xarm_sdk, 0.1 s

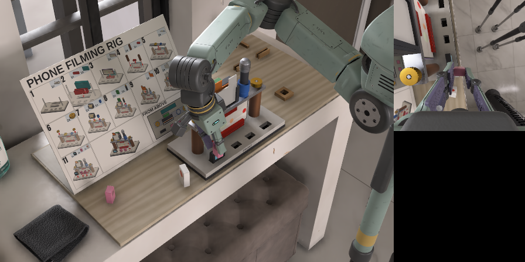R 455 298 124, -3 -29 -96, -99 11 0, 23. Base. Camera -235 953 1039, 56 -48 -68, -65 -76 0
arm.set_servo_cartesian([454.9, 297.7, 124.2, 179.8, -16.9, -96.3])
arm.set_gripper_position(164)
base.move(0.0, 0.0, 0.0)

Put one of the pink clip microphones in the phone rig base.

arm.set_servo_cartesian([451.9, 280.4, 125.2, 179.8, -16.9, -78.3])
arm.set_gripper_position(124)
base.move(-0.1, 0.0, 0.0)
